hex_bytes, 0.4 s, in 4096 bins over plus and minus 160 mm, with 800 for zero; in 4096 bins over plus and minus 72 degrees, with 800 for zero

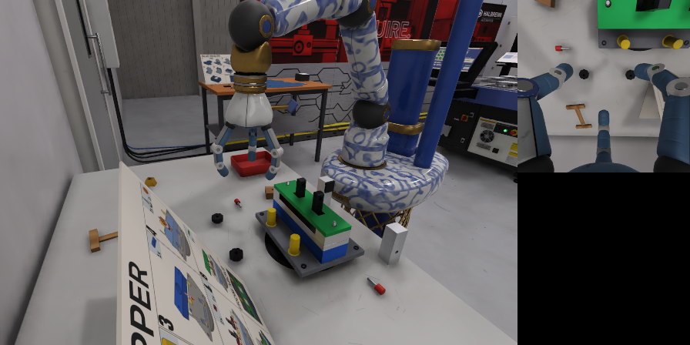R -17 230 507, -2 100 1, -10 1 -99, 87, tips 0 -51 147, 44 26 147, -45 26 147. Base. Camera 394, 1 44 90, 100 -2 0

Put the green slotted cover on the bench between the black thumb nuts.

98486974B7FC8089C562B800800800800800800800800800800800800
